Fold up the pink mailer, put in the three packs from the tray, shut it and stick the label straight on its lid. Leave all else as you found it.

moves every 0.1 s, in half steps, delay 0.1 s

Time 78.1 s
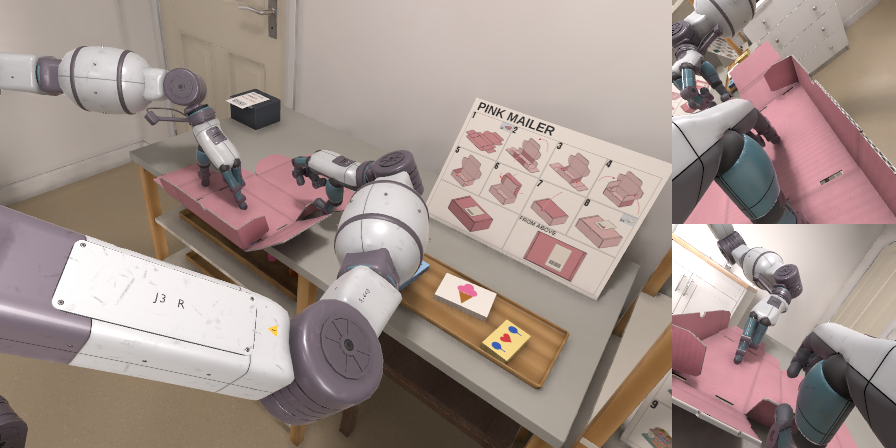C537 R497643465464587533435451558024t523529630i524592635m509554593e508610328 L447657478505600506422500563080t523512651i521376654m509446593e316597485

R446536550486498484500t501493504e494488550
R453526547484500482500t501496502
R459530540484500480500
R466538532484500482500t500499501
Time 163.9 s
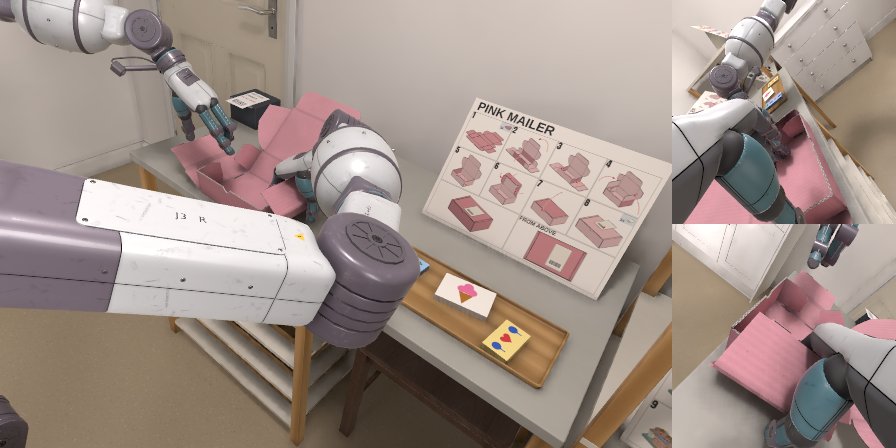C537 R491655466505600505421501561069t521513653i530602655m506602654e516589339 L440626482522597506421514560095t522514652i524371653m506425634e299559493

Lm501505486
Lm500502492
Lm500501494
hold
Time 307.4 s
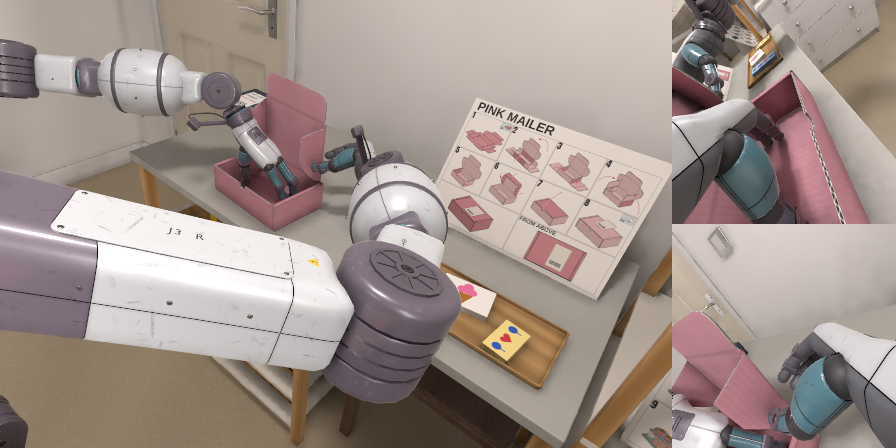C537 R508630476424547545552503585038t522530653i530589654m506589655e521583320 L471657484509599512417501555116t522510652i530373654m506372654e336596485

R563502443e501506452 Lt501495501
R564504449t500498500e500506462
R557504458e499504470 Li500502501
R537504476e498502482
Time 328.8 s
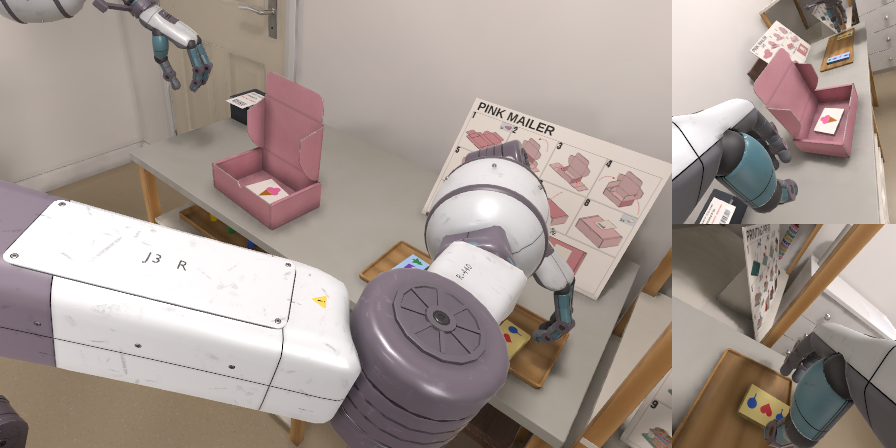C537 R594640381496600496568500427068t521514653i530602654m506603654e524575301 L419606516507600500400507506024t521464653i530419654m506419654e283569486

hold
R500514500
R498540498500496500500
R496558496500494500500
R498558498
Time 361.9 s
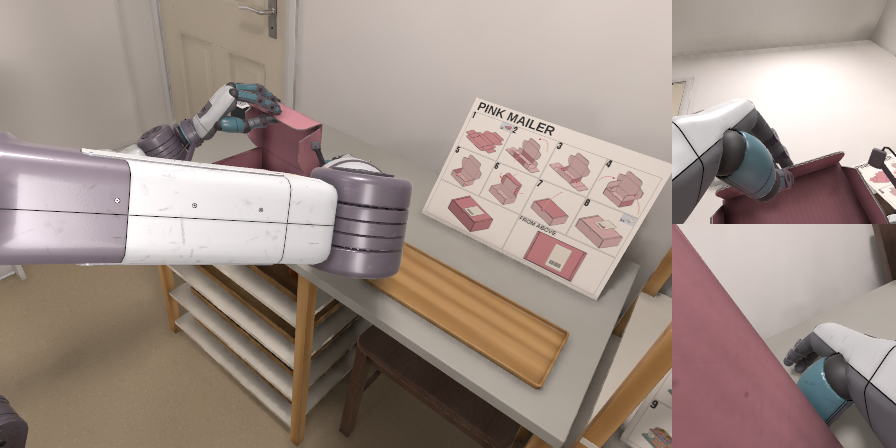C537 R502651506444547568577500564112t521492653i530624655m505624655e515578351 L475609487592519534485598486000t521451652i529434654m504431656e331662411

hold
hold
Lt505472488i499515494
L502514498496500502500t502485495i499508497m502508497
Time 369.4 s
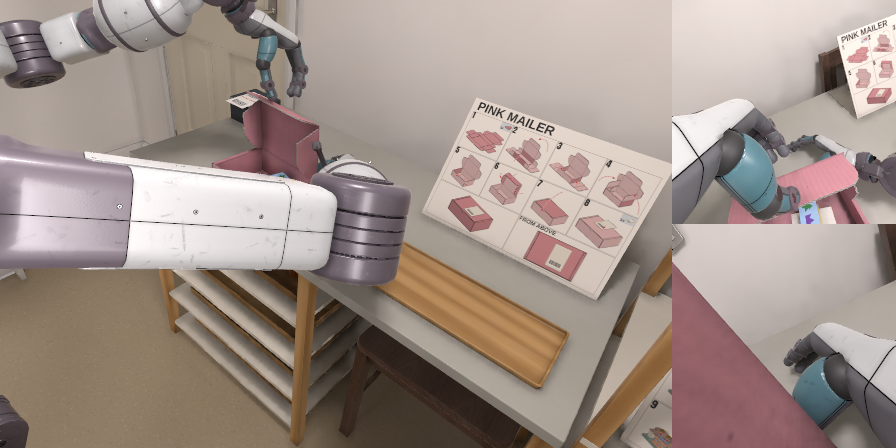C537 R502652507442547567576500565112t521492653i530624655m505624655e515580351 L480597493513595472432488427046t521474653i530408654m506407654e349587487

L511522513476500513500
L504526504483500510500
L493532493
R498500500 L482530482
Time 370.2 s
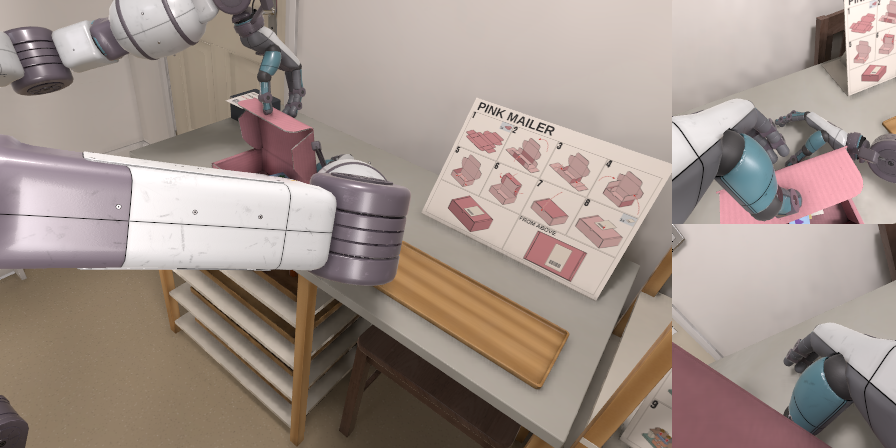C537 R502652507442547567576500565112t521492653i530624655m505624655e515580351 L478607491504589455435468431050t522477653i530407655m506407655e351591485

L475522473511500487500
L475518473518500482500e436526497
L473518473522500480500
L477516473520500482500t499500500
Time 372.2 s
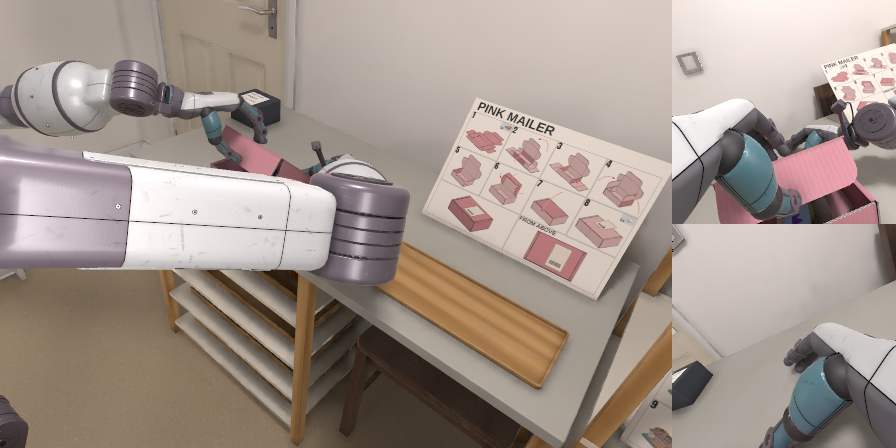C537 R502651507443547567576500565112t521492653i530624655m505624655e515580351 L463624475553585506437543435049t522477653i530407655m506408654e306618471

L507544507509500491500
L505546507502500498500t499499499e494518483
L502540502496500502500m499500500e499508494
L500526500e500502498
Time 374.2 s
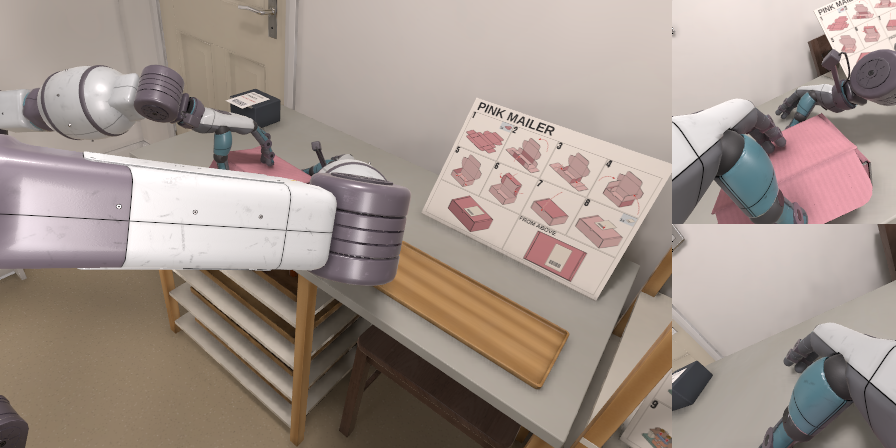C537 R502652507443547567576500565113t521491653i530624655m505624655e515580351 L463637474527596499432519429090t521497653i530387655m506386654e318618473

L495516493
Rt499500500 L493518493
Rt500500501 L494514495
Rt500500501 L496516496m499504501
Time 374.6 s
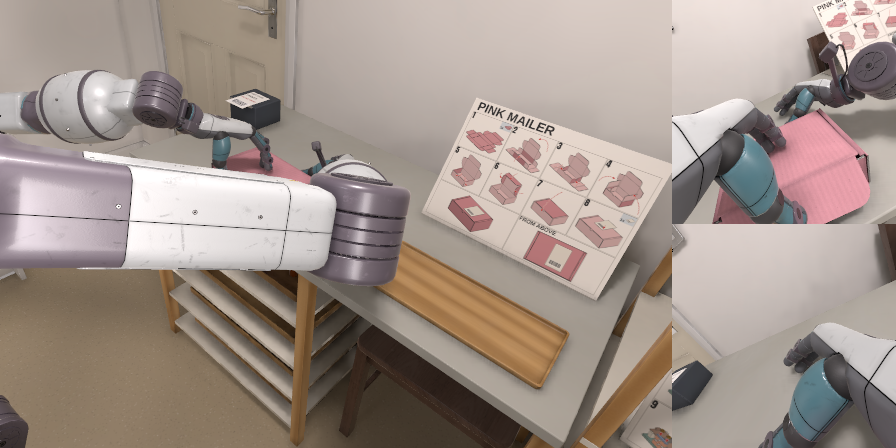C537 R502652507442547567576500565112t521491653i530624655m505624655e515580351 L462640473527596499432519429090t521496654i530387655m506384654e317618473

L498516496m499506501
Rt500501500 Lm499508501
Lm499509501
L500514500m499510501
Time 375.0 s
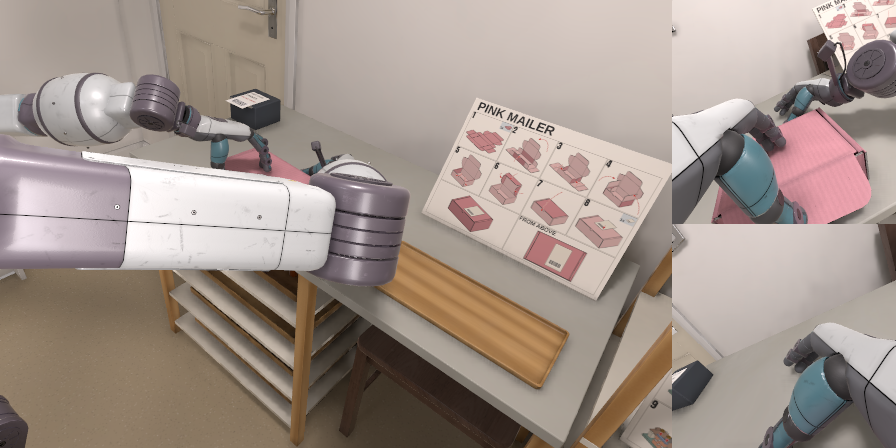C537 R502651507442547567576500565112t521492653i530624655m505624655e515580351 L461641473528596500432520429091t521496653i530387655m506382654e316619472

Lm499511501
Lm499512501
L498510498m499512501
L498492498496500500500m499513501
L498468498498500498500
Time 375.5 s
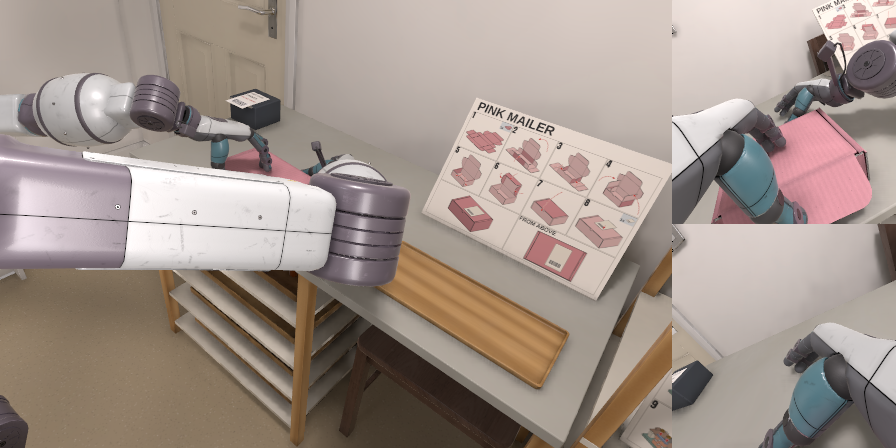C537 R502652507442547567576500565112t521492653i530624655m505624655e515580351 L461641473528596501432520429090t521496653i530387655m506384655e316619472

L500450500501500494500m499509500e499484512
L500444500503500492500m500502500
L500464500m501494500
Lm501492500
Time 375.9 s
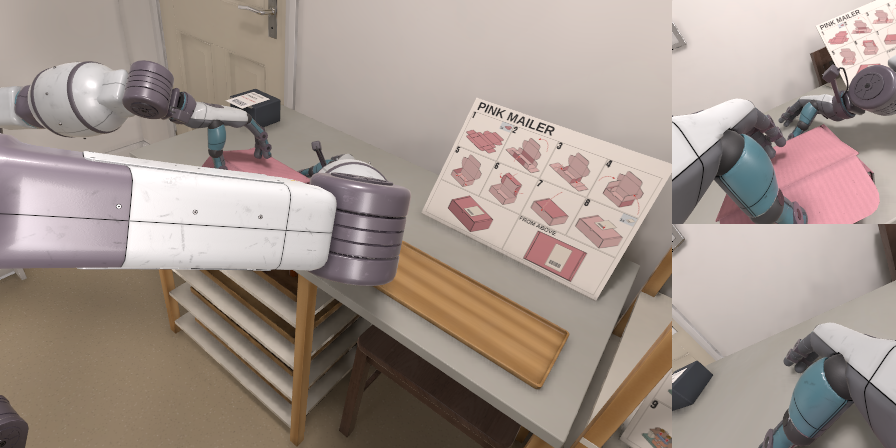C537 R502651507442547567576500565112t521492653i530624655m505624655e515580351 L461631472533595502433524430085t521497653i530387655m505396655e315616474

Lm500493499
hold
Lt500501500
Lt500500499i500499500m500501500
R494500499500498500500 L498502500500496498500t500496500i500502500m500505500
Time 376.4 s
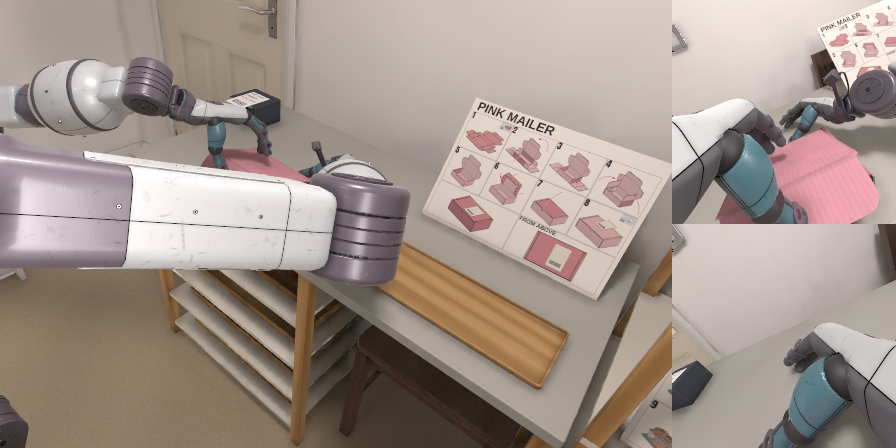C537 R502652507442547567576500565112t521492653i530624655m505624655e515580351 L461631473532595502433524430089t521497653i530387655m505388654e316616474

R488500497500496500500 L494506497500492498500t500493500i500506500m500508500
R484500496500496500500 L494510497500494498500t500490500i500510499m500510500
R485500494500496500500 L498508498500498496500t500488500i500510500m500511500
L500506500498500496500t500489500i500510500m500511500
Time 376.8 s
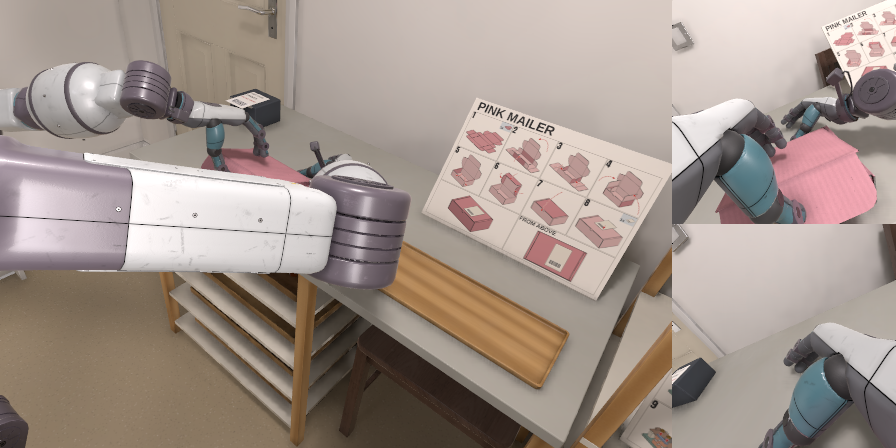C537 R500652507441547566575500566112t521492653i530624655m505624655e515581350 L461631472533594503436525427080t521493653i530391655m505394654e315618473

R496502500 L500504502498502496500t500489500i500510500m500505500
R498502500 L500502504499502494500t500503500i500505500m500504500
L502500504i500504500
L502496502499500494500t500496500
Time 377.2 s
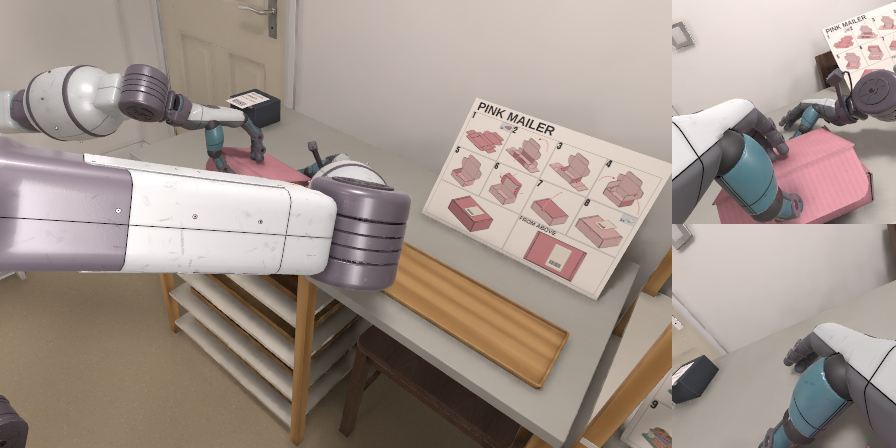C537 R499651506440547565574500568111t522493654i530624655m505624655e515581350 L461632472536593502436526428058t521483653i530405655m506405654e313618472

R500500500 L502490502499502494500
Rt500498500 L502488502498502496500t500491500i500502500m500502500
L502486504498502496500t501492499i500503499m500503499
L504486504496500496500t500493499i500504499
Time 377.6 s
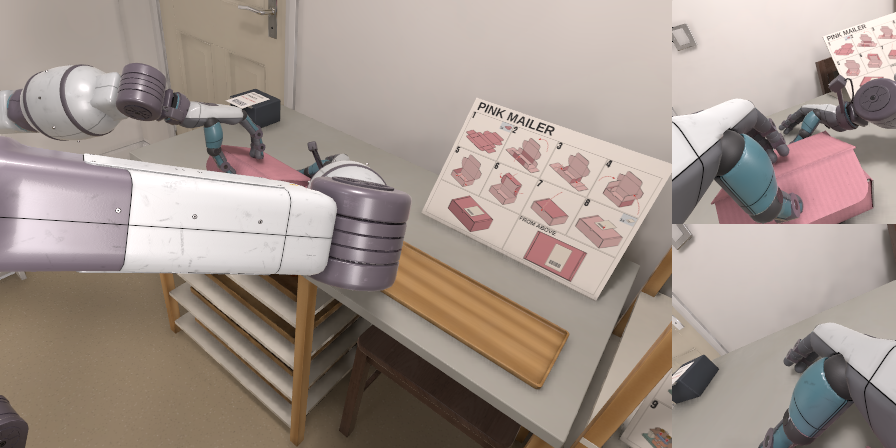C537 R498651506440547565574500568111t521493654i530624655m505624655e515581350 L461630473540592500436528428055t521482653i529407655m506407654e312618472

Rt500497499 L502486504496500496500t500494500m500503500
L503488506496502496500t500495500i500502500
L505490507t500498501i500497501m500497501
Rt500496499 L505496509498500498500t500499500
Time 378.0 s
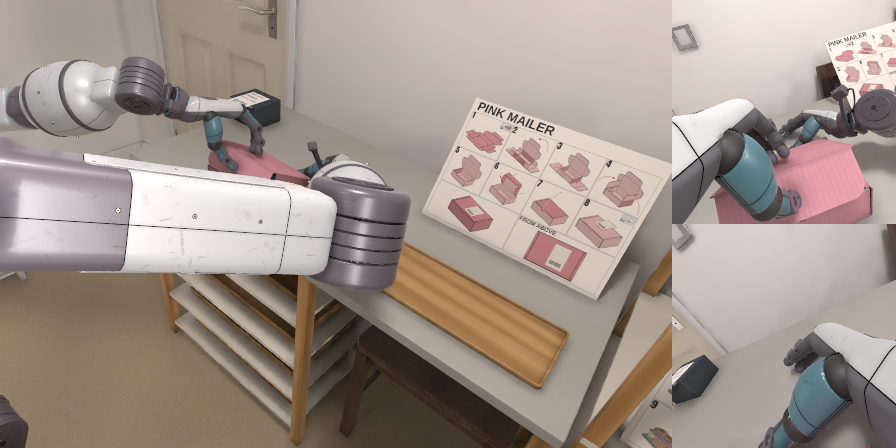C537 R499651506440547565574500567111t521493654i530624655m505624655e515581350 L461627473542591498437528428047t521478653i529411654m506410654e311618472

L507502509t500498500
L505508507e502496502
L505510507
L504510504t500496500
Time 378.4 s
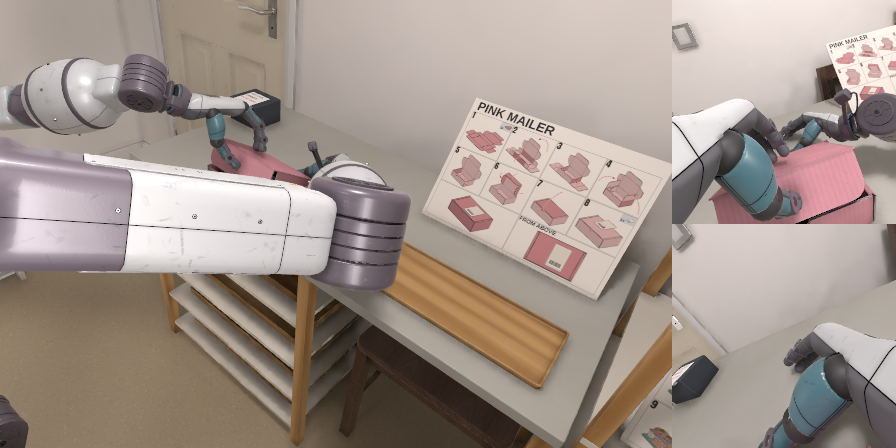C537 R499652506441547565574500567111t521493654i530624655m505624655e515581350 L462627475543590497437527428052t521480654i529407655m506407655e311617473

Rt500495499 Lt500495499
Rt500495498
Lt500494499
hold
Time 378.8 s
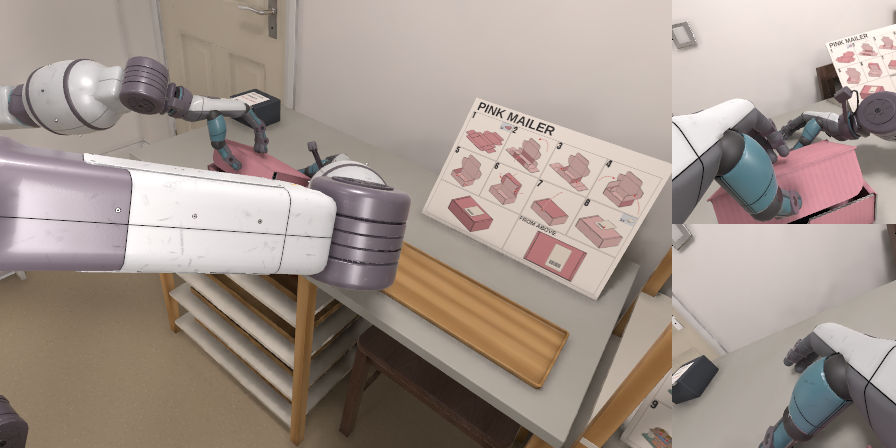C537 R499652506441547565574500567111t521493654i530624655m505624655e515581350 L463628475543590497437527428051t521479653i529407655m506407655e311617473

Rt500494498 Lt500495500
Rt500492497 Lt500495500
Rt502491496 L504506504500502502500
L505510507498502504500
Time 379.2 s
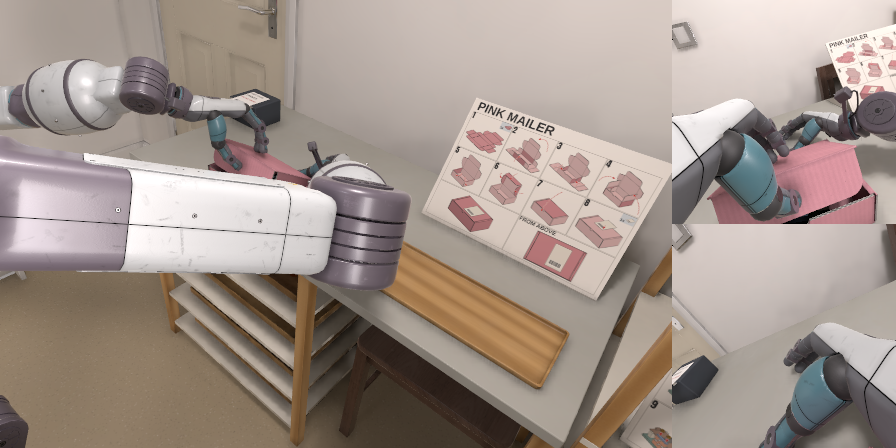C537 R499651506441547565574500567111t521493653i530624655m505624655e515581350 L463628475543590497437527428050t522477653i529407655m506407655e311617473

Rt499493497 L507510509496502504500
Rt501494498 L507508507
Rt498495498 L506508505t500495499
Rt502494498 L502510502502500498500
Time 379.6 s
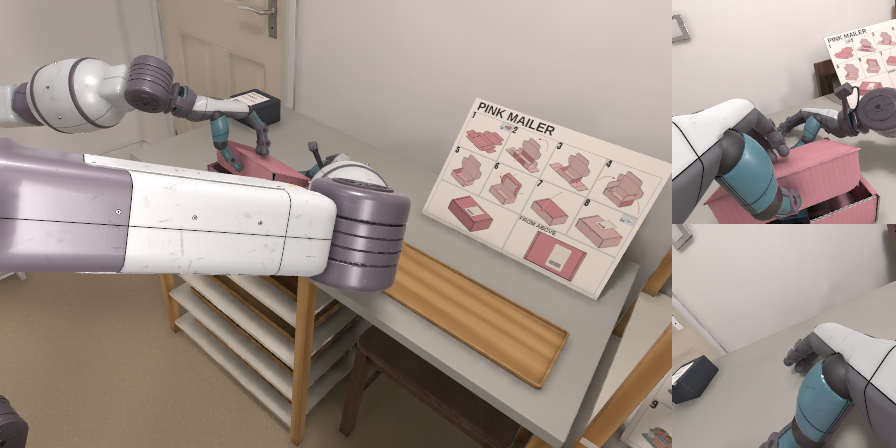C537 R499651506440547565574500568113t521491651i530624655m505624655e515581350 L464629476541591494435524428050t521478653i529407655m506407655e312616474

R496502498500500500500t499495498 L500512500507498495500t500494499
Rt503494499 L498516498509498491500
Rt502495499 L496520496511500491500t500493500
Rt504495499 L494522495511500489500
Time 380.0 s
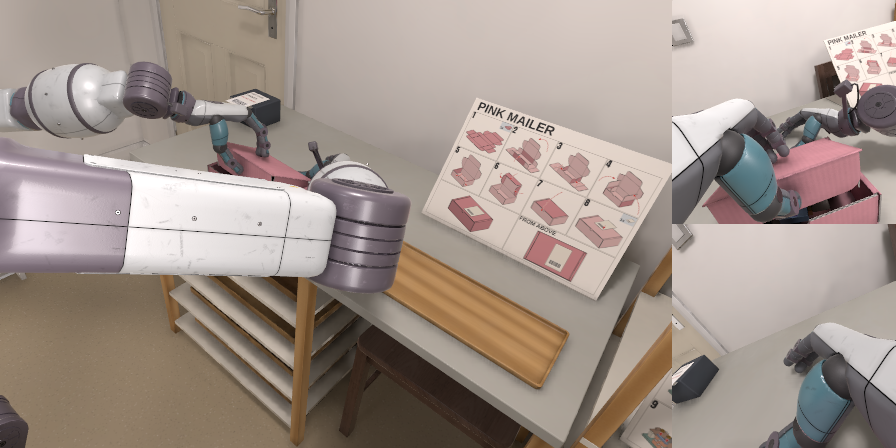C537 R499651506440547565574500568113t522491651i530624655m505624655e515581349 L464631476544590497436528429051t521479653i529407655m506407655e311618472

Rt503495499 L496520496511500489500t501492500
L496518496511500491500
L496514496509500493500
Rt503494499 L496512496507498495500t501492499
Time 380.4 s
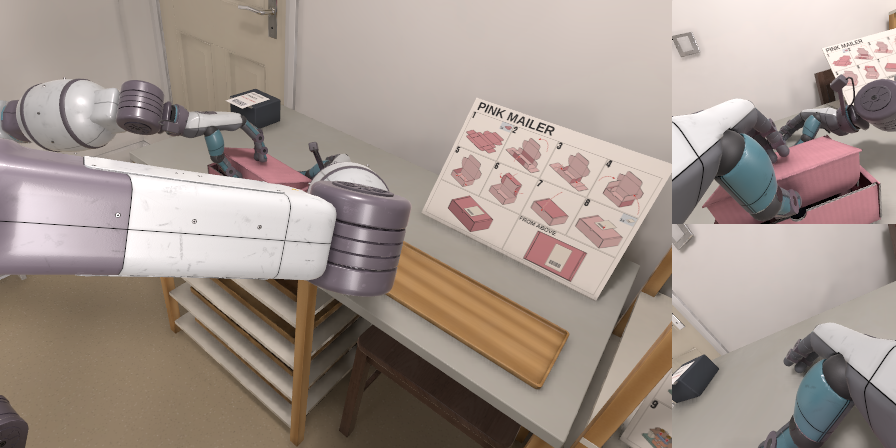C537 R499652506440547565573500568112t522492652i530624655m505624655e515582349 L463634475549587502437536431051t521478653i529407655m506407655e307622468

L496510496
Rt505494499 L500506498502500498500m500501500
Rt502495499 L500504500500500498500m500502500
R498500502
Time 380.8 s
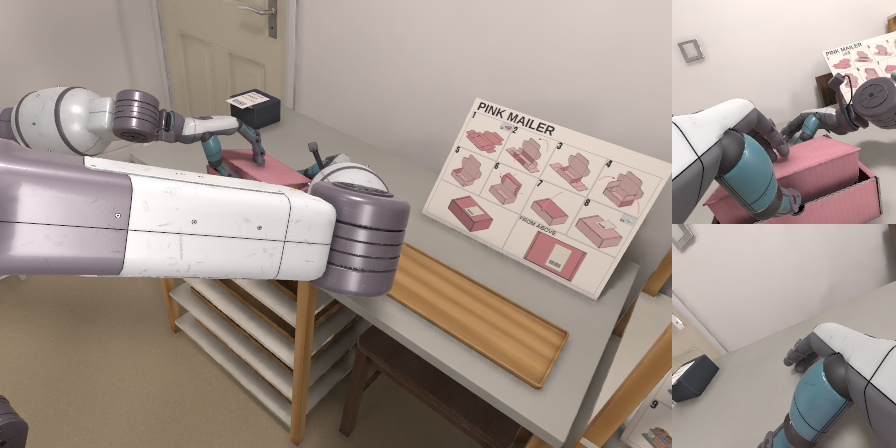C537 R499652506440547565573500568113t523491653i530624655m505624655e515582349 L462636474551586506439541432049t521476653i529407655m506405655e305624466

Lm500503500
Rt501497499 L502502498497500508500t501498500i500496500m500500499
L503500494492498521500t501503500i500493500m500496499e535476528
Rt500498499 L503498492489498529500t501508500i500490500m500491499
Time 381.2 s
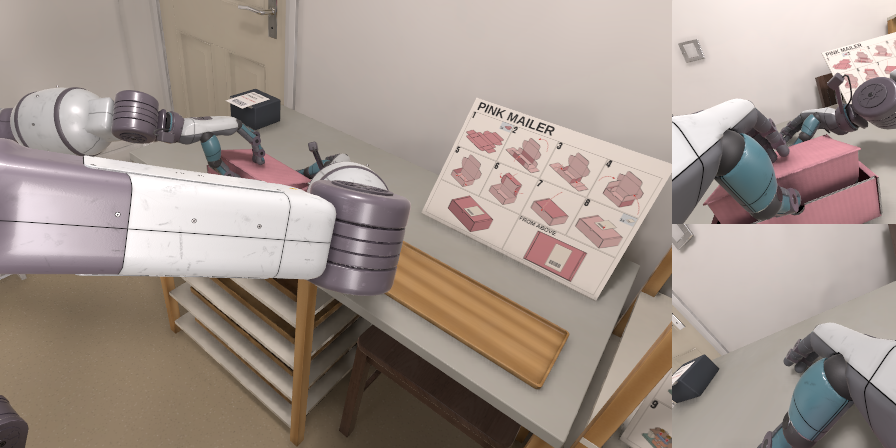C537 R499651506440547565573500568114t523490652i530624655m505624655e515582349 L461636473550586505439540432051t521476653i529407655m506404655e305624466

L503500492491496531500t501509500i500492500m500491500
Rt500499500 L499504490493498525500t501508500
L495506489494498519500t500505500m500497500
Rt500501501 L493510491494498513500
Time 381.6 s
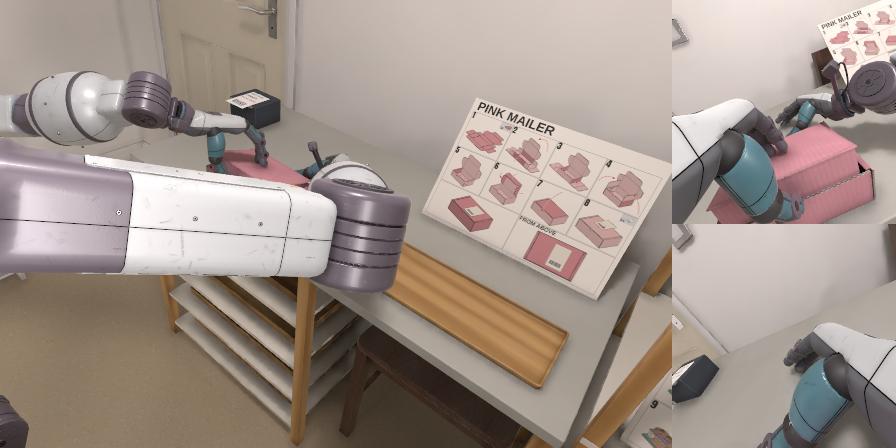C537 R499652506440547565574500568115t524489652i530624655m505624655e515581350 L461636472533594501434524429071t522486653i530396655m506393654e314619472

Rt499503501 L493512493495500508500m500502500
Rt498503501 L495514493m500504500
L496514496m500505500
L496516496m500505500
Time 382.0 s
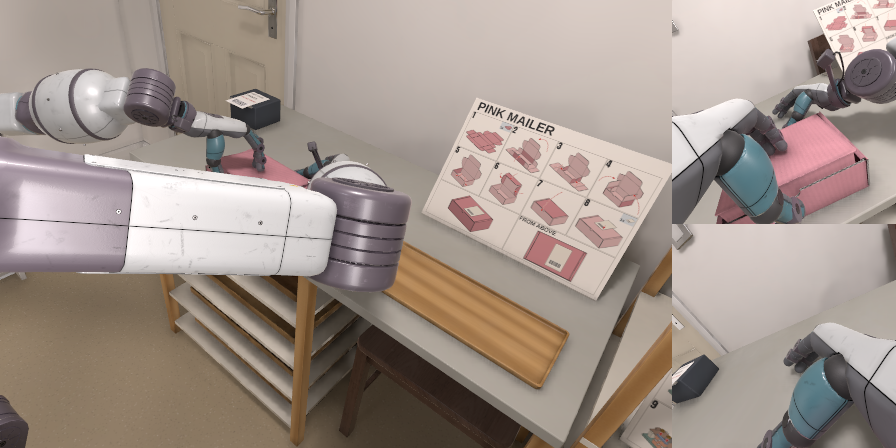C537 R498652506440547565574500568113t523491653i530624655m505624655e515581350 L459638470528596499433518428074t522488653i530396655m506391654e316619472

L498516498m500505500
L498518498m500506500
L500512500
L498510500
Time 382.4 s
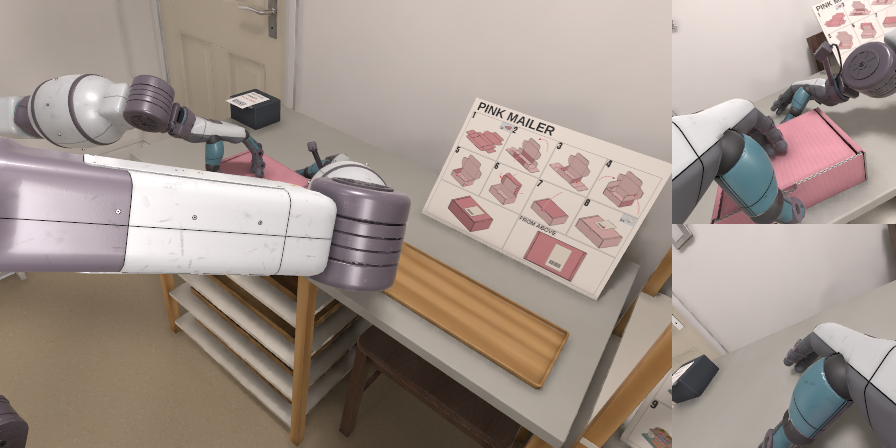C537 R498652506440547565574500568112t522492653i530624655m505624655e515581350 L459641469527596499433518428072t522489653i530396655m506395654e315620471

hold
L500510500m499504501
L500510500
hold
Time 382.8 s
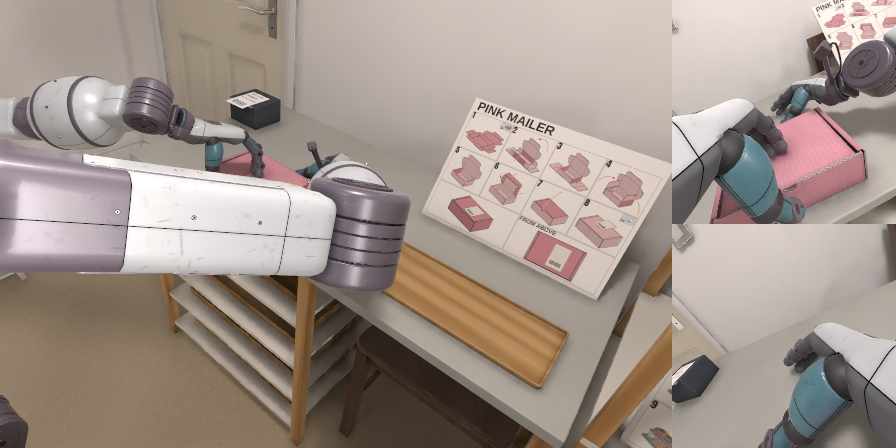C537 R498651506440547565574500568112t522492653i530624655m505624655e515581350 L459641469528596500433519428072t522489653i530396655m506395654e314620471

Lm499504501
Ri500501500 Lm499503501
Rt500496499i500504499m500504499 L498494498498498500500t500496500i500503500m500505500e501492506
Rt500495499i500505499m500506500 L496468498498498496500t500493500i500507500m500508500
Rt500495499i500504499 L493442507503496492500t500490500i500510500m500510500
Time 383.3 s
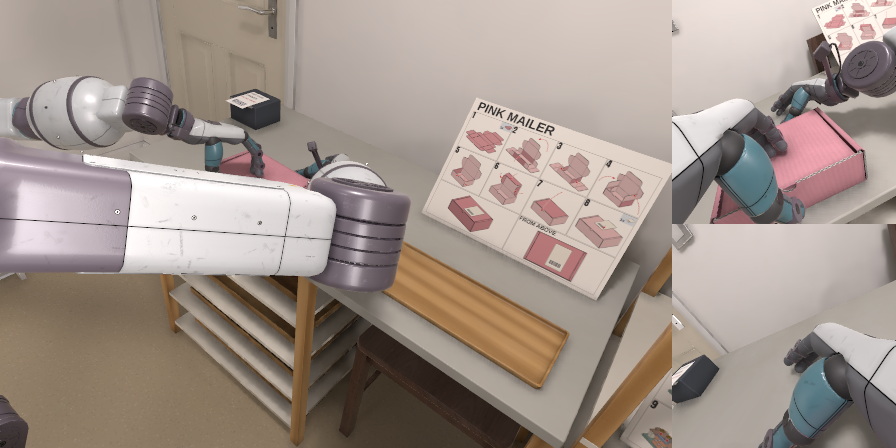C537 R498652506440547565574500568114t522491653i530626655m505625655e515581350 L459641469528596500433520428071t522488653i530397655m506396655e314620471

L488428519511496489500t500489500i500511500m500510500
R515492496 L481440544522494486500t500490500i500511500m500510500
R537482492 L476460572528492487500t499491500i500506500m500506500e455482505
R550456485498492498500 L472476591534492488500t499492500i500506500m500505500e447482502
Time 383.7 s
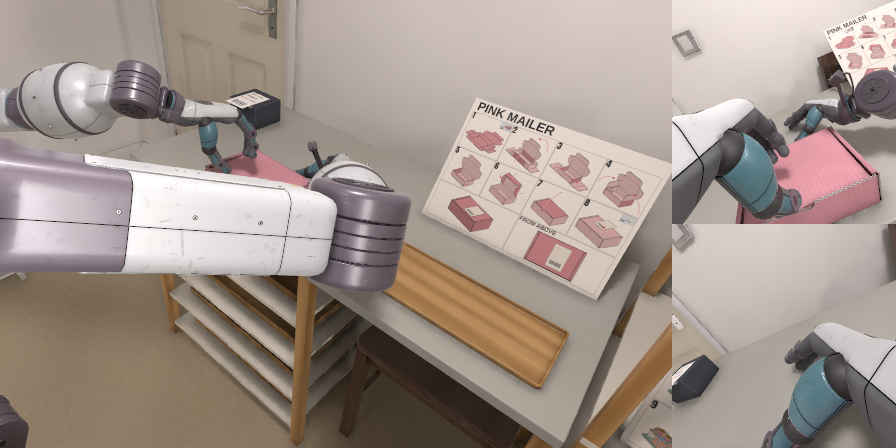C537 R499651506440547565574500568119t522486652i530629654m505630655e515581349 L457628474536593508437530428045t522476653i529410655m506409655e311617473

R541430476494478495500 L471480597536492488500t500497500i500504500m500505500e446486498
R530410467493468491500e517490458 L471482595536490486500t500501500i500502500m500501500e449492492
R524402464493464489500e516478468 L469480595536490486500t501494499i500505499m500503499
R516414466495462487500e512480479 L469484595534492488500t500498500i500501500m500501500
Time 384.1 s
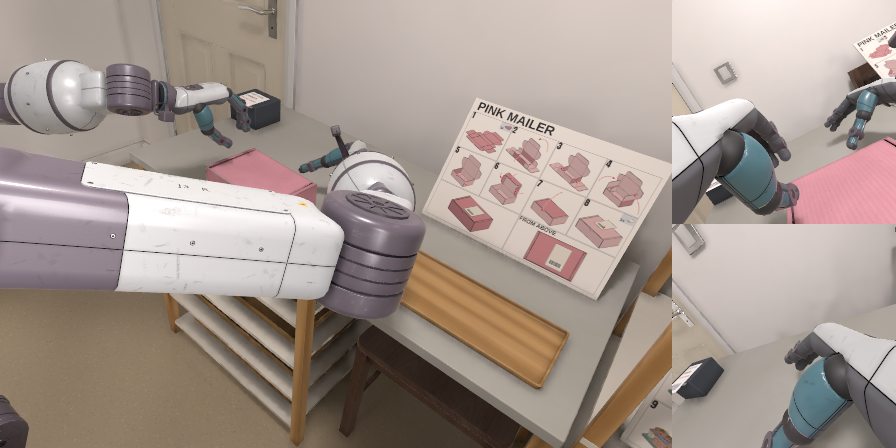C537 R507639501435551556565500576119t522486652i530629654m505630655e518581341 L451623494542585532445552435034t521470653i529415655m506415655e300614473

R510440465498464484500e508490485 L467490601529492489500t500496499i500503499
R504464464500466478500 L465498601525492489500t500501500i500498500
R500480464505468476500 L459504600521494490500
R494490463505468474500 L455512598515496494500e461492490
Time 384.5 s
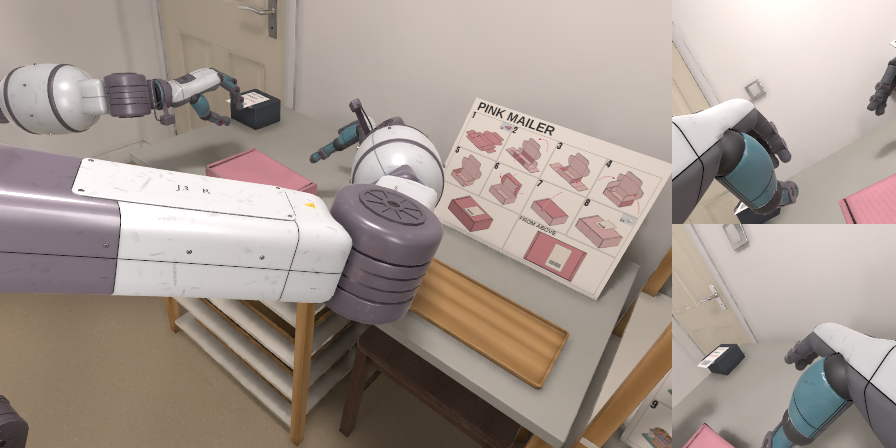C537 R510626493430561538544494590119t522486652i530629654m505630655e520578337 L445620515546572551454569444029t522466653i529418654m506416655e292613471

R494494463507470475500 L453516597509496495500e464486494
R494492465507470475500 L453520595507498495500e468488494
R494498463505470474500 L451522597507498495500e473494493
R494498465505470474500 L453520597505498494500e479498494
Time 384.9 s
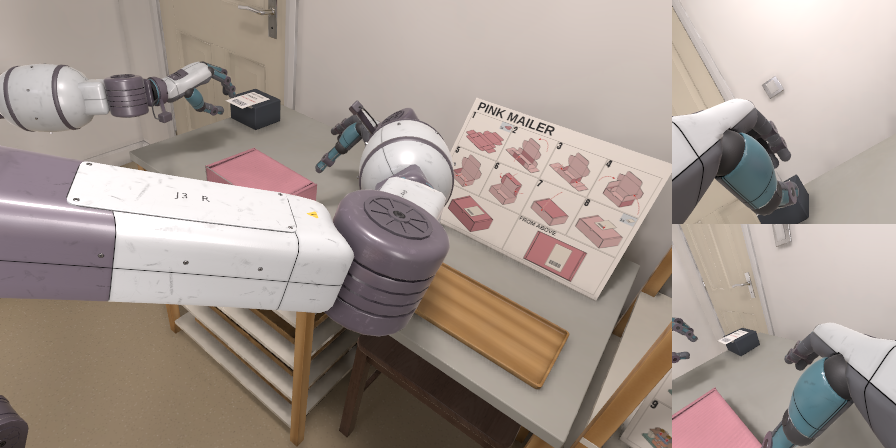C537 R509624485436572527522484596119t522486652i530629654m505630655e520578334 L436623535548566557457575449031t522467653i529416654m506416655e285611469

R494496465505470474500 L451520595505498494500e487502492
R492496463507470475500 L462526592504498496500
R494494463507470475500 L476534588504498496500
R494498463505470474500 L498546574
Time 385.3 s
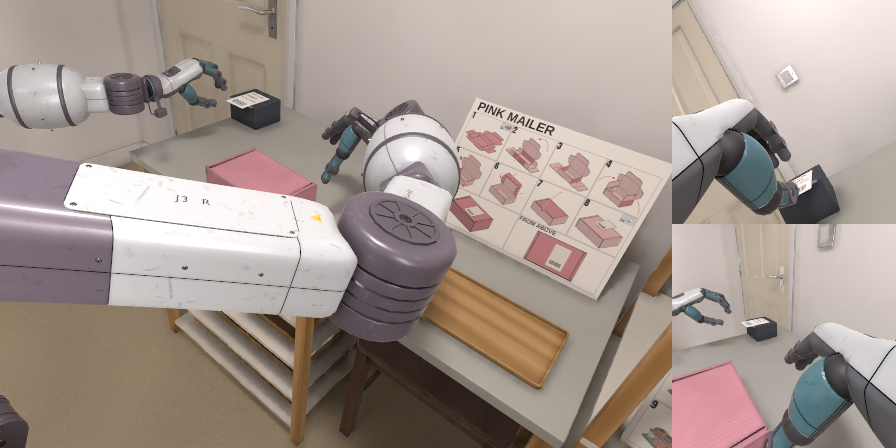C537 R508624477447583518498478597119t522486652i530629654m505630655e521577331 L427627556550563560460578451031t522467653i529416654m506416655e282611468

R494496465505472474500 L518554556
R494496463505472474500e508480487 L522540535
R492496461505470474500 L515520514
R492496461505470474500
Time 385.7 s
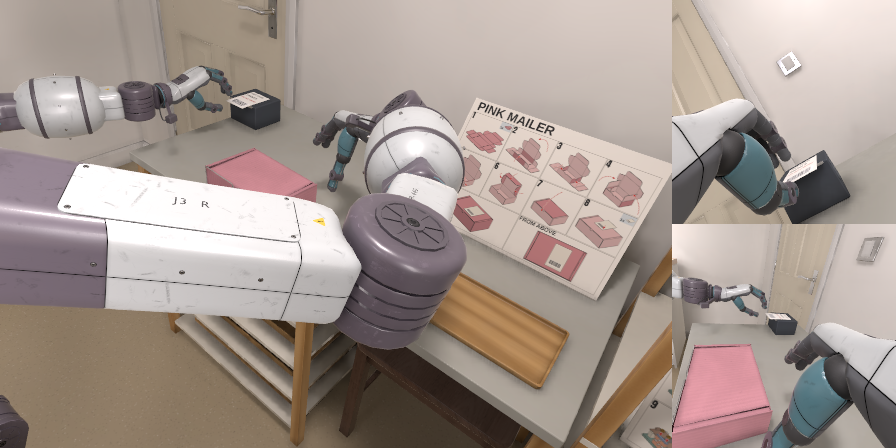C537 R507624469461591512474476594119t522486652i530629654m505630655e523574328 L428636568550562560461578452031t522467653i529416654m506416655e291618467

R490498461507470475500
R492496461507470475500 L500500498
R494498461505472474500
R494498465505474474500
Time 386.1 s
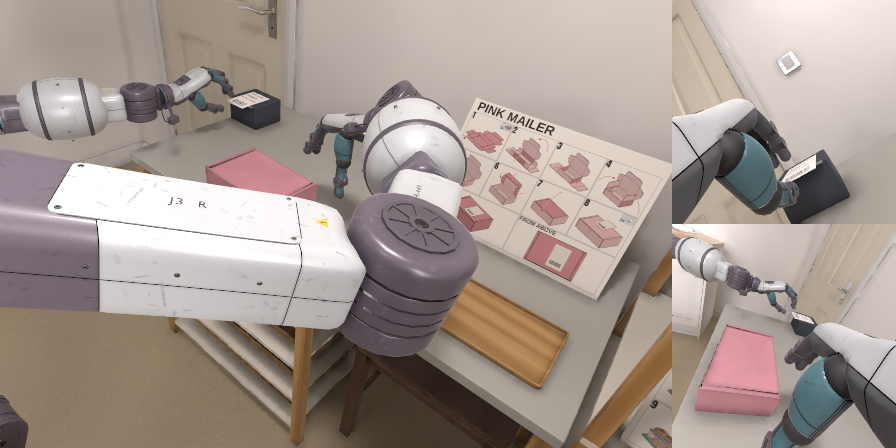C537 R506624461476597510450479584119t522486652i530629654m505630655e524572324 L429636568550562561461579452031t522467653i529416654m506416655e291619466

R492498467504474478500e506482485
R495498475502482484500
hold
hold
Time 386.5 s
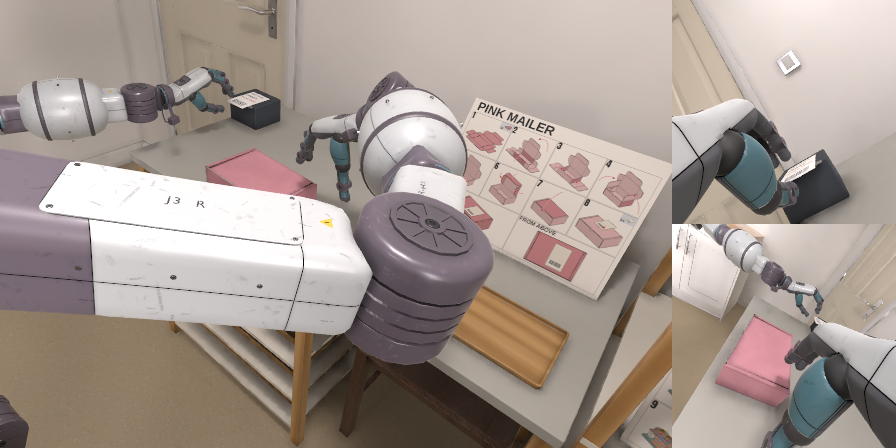C537 R505624454491599510434486574119t522486652i530629654m505630655e525569320 L429636568550562561461579452031t522467653i529416654m506416655e292619467

hold
L508514515
L517526530e536514500
L520528534e544516501
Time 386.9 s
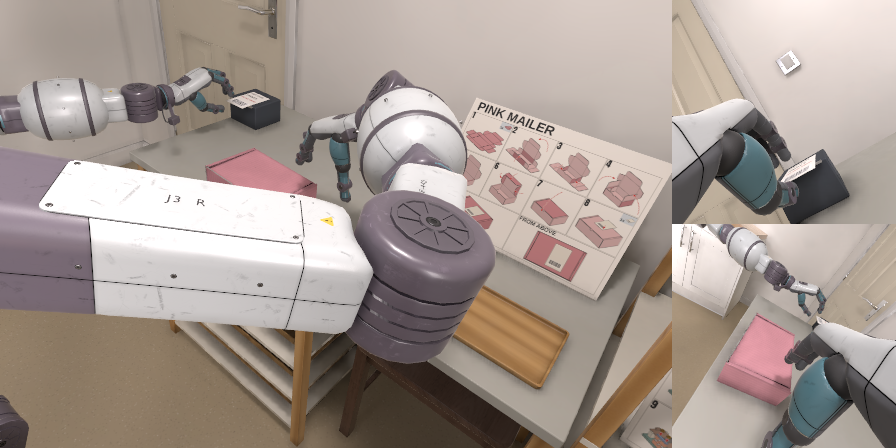C537 R505623454491599510434487574119t522486652i530629654m505630655e525568320 L429637569550562561461579452031t522467653i529416654m506416655e293620466

L521518530502500500500e540512502
L521514527e538512502
L520512522
L510506515
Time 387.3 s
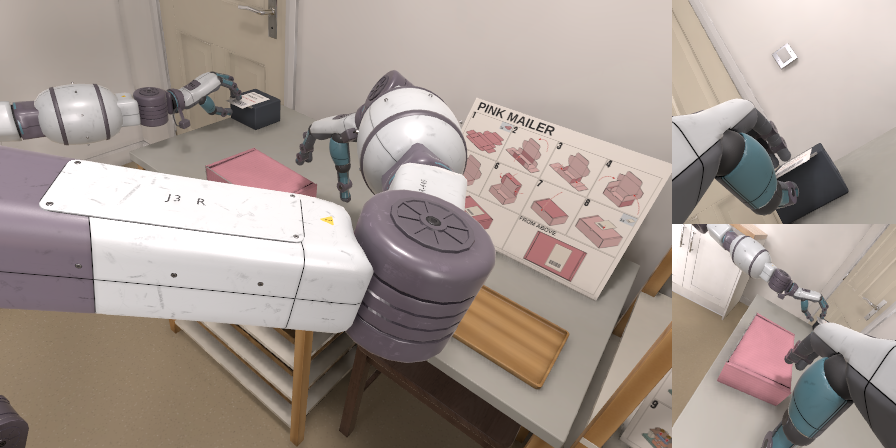C537 R505624454491599510434487574119t522486652i530629654m505630655e525568320 L434642576550561561461579453031t522467653i529416654m506416655e301622467

hold
L500500500
hold
L500500500t500499500i500501500m500502500
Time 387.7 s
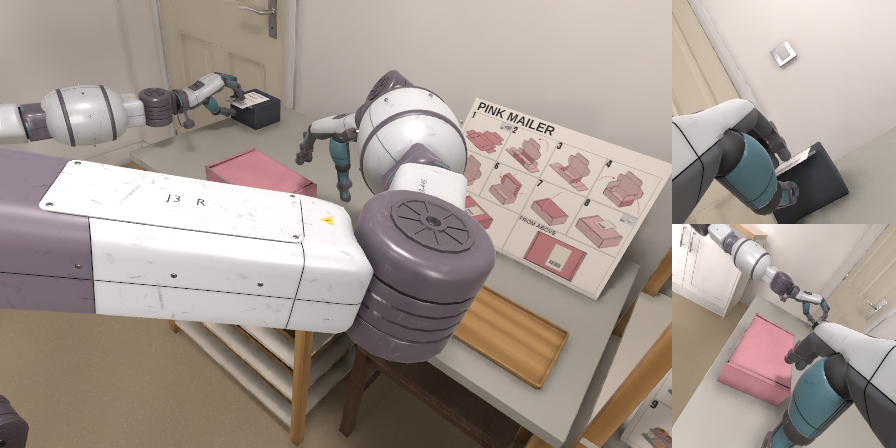C537 R505624454491599510434487574119t522486652i530629654m505630655e525568320 L435643578550561561461579453031t522467653i529416654m506416655e304623467

Lt500496500i500504500m500505500
Lm500505500
Lt500496500i500504500m500505500
Lt500497500i500504500m500505500
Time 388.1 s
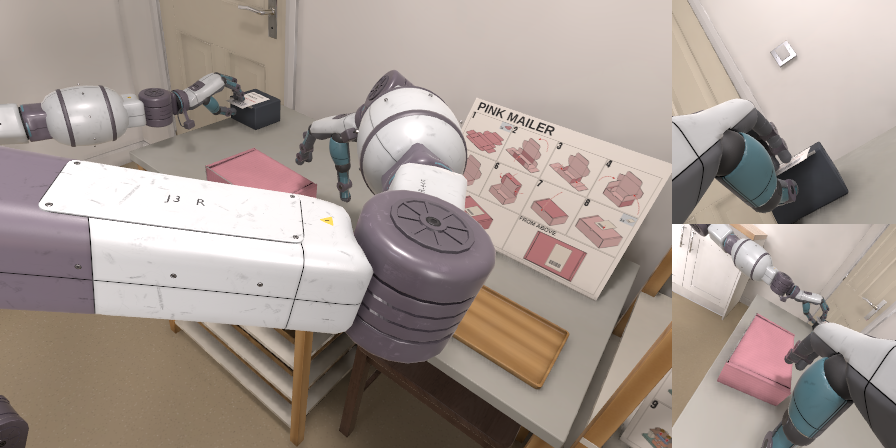C537 R505624454491599510434487574119t522486652i530629654m505630655e525568320 L435643578550561561461579453023t522464653i529420654m506421655e304623467

Lt499497500i500504500m500505500
Lt499497500i500504500m500506500
Lt500497500i500504500m500500499
Lt500496500i500504500
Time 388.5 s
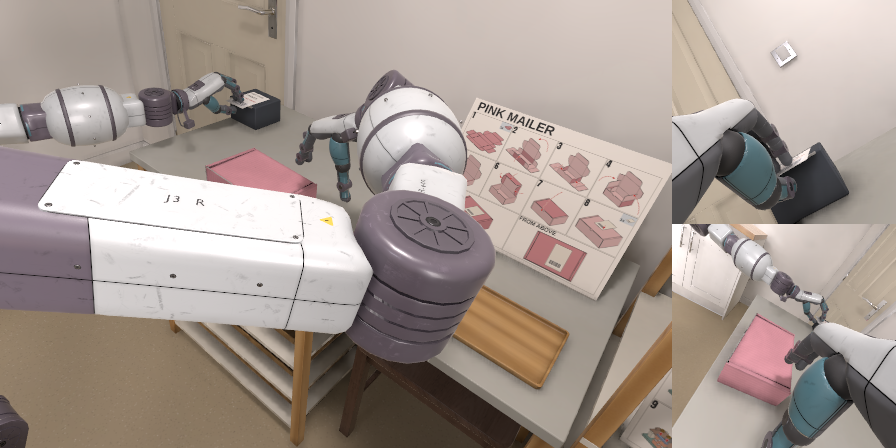C537 R505623454491599510434487574119t522486652i530629654m505630655e525568320 L435642578550561561461579453015t521460653i529424654m506425656e304623467

Lt500496500i500505500
Lt500496500i501500500
Lt500496500
Lt500496500
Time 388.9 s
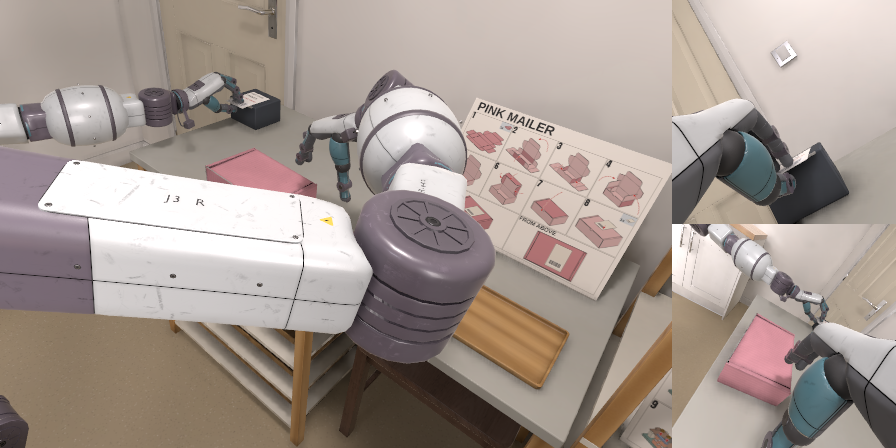C537 R505623454491599510434487574119t522486652i530629654m505630655e525568320 L435643578550561561461579453010t522455653i530426655m506424654e304623467

Lt500496500
Lt500497500
Lt500496500
Lt500496500
Lt500495498i499505499m500501500
